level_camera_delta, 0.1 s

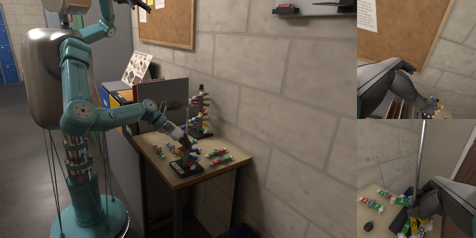R 35 474 858, 47 82 32, 58 -1 -82, 15, tips 15 26 124, 15 68 126, 6 45 64. L -197 -72 1353, 65 55 -52, -61 -4 -79, 96, tips 15 12 123, 21 -106 124, 4 -106 125. Base. Camera 595, 0 38 92, 100 0 0

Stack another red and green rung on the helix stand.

R497494500500500500505t500495500i500506500m500500502 L500500500 B500500500
